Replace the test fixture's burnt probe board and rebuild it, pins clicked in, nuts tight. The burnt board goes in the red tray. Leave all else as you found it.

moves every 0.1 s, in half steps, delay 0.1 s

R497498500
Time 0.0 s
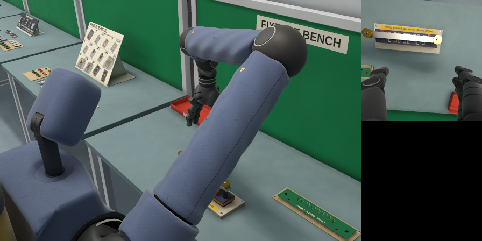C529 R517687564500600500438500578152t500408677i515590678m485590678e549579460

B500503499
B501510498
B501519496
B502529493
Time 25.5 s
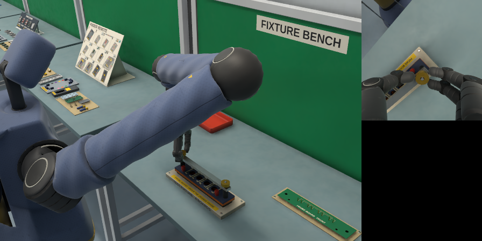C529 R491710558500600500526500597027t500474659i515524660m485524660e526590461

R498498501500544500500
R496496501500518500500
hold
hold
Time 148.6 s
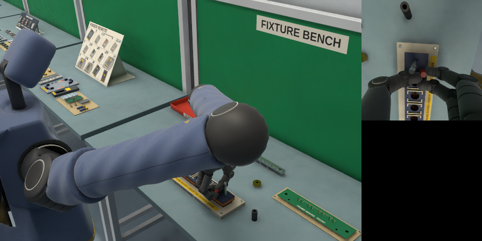C529 R518721517500600500420500440000t500489658i515516660m485501656e520600414

R496484501t500523483i500475485m500487492
R496482501
R497482500i500474485
R497484500t500524482i500473484m500487490
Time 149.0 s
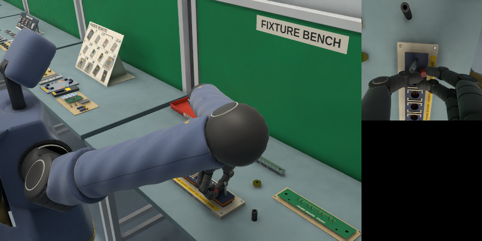C529 R518720517500600500420500440000t500490659i515516661m485499657e520600414

hold
hold
hold
R496484501
R496482501
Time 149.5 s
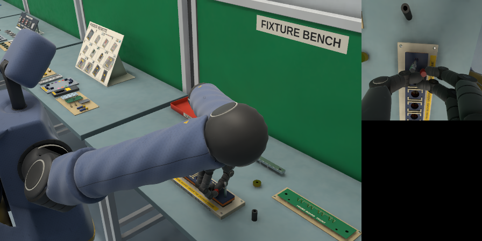C529 R518720517500600500420500440000t500490659i515516662m485499657e520600414

R497482500
Rt500525481i500472482m500486490
hold
hold
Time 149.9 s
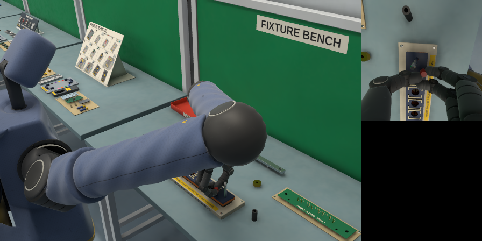C529 R518718517500600500420500440000t500490659i515516662m485499657e519599413

R498498501500500500500
hold
hold
hold
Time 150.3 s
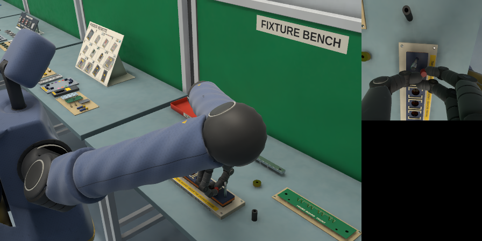C529 R519718517500600500420500440000t500490659i515516662m485498657e519600413

Rt500521485i500475485m500489491
Rt500509495i500489495m500495497
Rt500499500i500499500m500501500
Rt500497500i500501500m500503500
Rt500496500i500502500m500504500
Rt500496499i500503499m500505500
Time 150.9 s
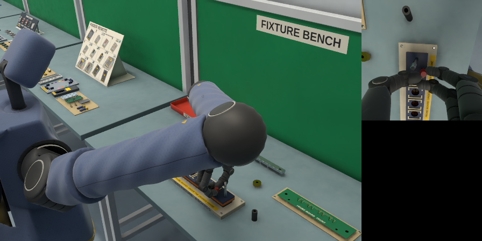C529 R518718517500600500420500440000t500487659i515518662m485500657e519600413

Rt500490499i500509498m500517501
Rt500483499i500516498m500525502
Rt500479502i500521509m500530506
Rt500485504i500514507
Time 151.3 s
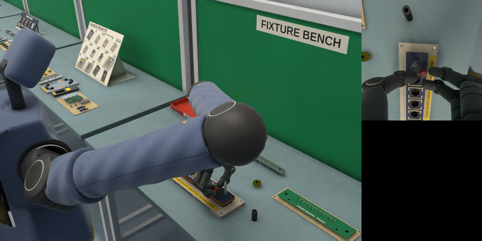C529 R519718517500600500420500440021t500477658i515526661m485515658e519600413

Ri500504501
Rt500497502i500498496
R497496500
R497486500m500501500
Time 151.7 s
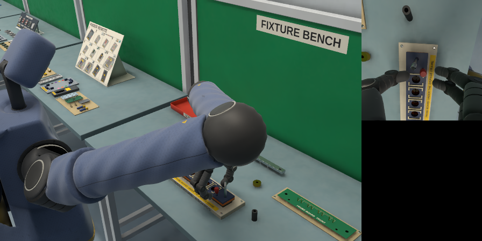C529 R519718517500600500420500440052t500462663i515537664m485536664e519600413

R496474501
R494462505
R493458510
R488466521
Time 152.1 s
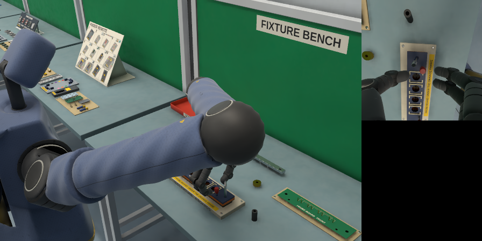C529 R518712517500600500420500440053t500462663i515537664m485537664e517597413

R481480534e502478529
R473496551e510478550
R465508564e518484567
R466514561e519492566
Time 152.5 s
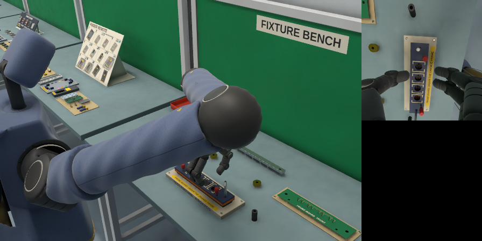C529 R514710526500600500420500440053t500462663i515537664m485537664e519591424

R470514553e518498554
R480516533e515506534
R489518516
R495512506
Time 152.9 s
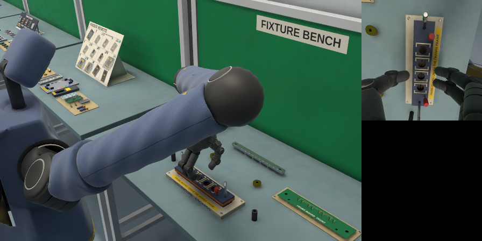C529 R509713535500600500420500440053t500462663i515537664m485537664e521590433

hold
hold
R497510500
R496524498
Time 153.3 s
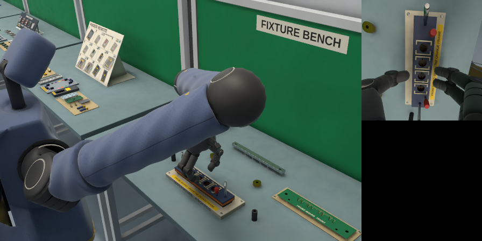C529 R509715536500600500420500440053t500462663i515537664m485537664e522591435

R496538498
R497542500
R498538501e515522506
R498528501e511516504
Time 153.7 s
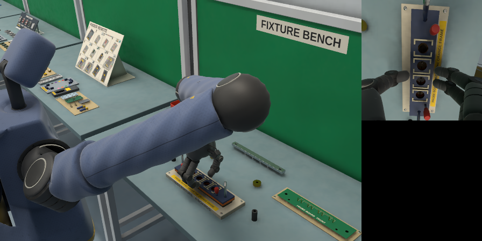C529 R509724535500600500420500440053t500461663i515537664m485537664e526597437

R497514500e507512500
R497504500
hold
hold
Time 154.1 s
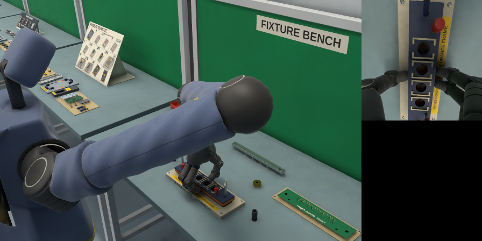C529 R509727535500600500420500440052t500461663i515535662m485535662e527597438

Ri500496496m500496496
Ri500495496m500495496
Ri500501500m500501500
Rt500508498i500498501m500497501
Rt500515495i500492499m500492499
Rt500519492i500486496m500486496
Rt500517493
